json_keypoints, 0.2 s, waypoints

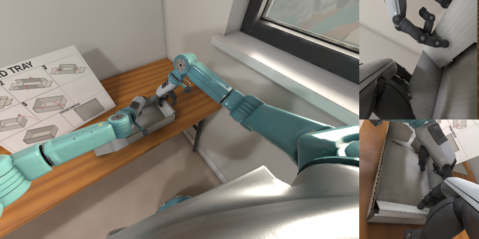R 563 -130 53, -5 -13 -99, 36 92 -14, 24, tips 15 24 124, 15 83 125, 6 44 72. L 610 1 33, 54 -1 -84, -68 59 -44, 54, tips 3 -1 123, 12 -95 125, 6 -43 74. Base. Camera 150 -26 527, 53 -21 -82, -37 -93 0
{"right": {"points": [568.9, -114.2, 172.2, 555.3, -150.2, 56.4, 571.4, -109.1, 50.3], "thumb": [15.2, 23.9, 123.8], "index": [14.8, 82.9, 125.4], "middle": [6.3, 43.7, 72.2]}, "left": {"points": [545.7, 1.5, 134.0, 585.6, 22.4, 16.9, 635.4, -21.1, 49.2], "thumb": [2.7, -0.9, 123.1], "index": [12.5, -95.4, 124.7], "middle": [6.1, -43.5, 73.5]}, "base": [0.0, 0.0, 0.000]}

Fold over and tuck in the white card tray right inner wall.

{"right": {"points": [571.2, -113.2, 168.1, 562.5, -148.3, 52.1, 570.8, -111.7, 46.6], "thumb": [15.1, 27.0, 124.0], "index": [15.2, 75.5, 125.4], "middle": [6.3, 43.7, 71.0]}, "left": {"points": [545.6, 3.1, 118.1, 586.2, 21.5, 1.0, 634.6, -20.7, 33.1], "thumb": [15.5, -0.9, 124.2], "index": [14.7, -90.8, 125.9], "middle": [6.1, -43.5, 72.7]}, "base": [0.0, 0.0, 0.001]}
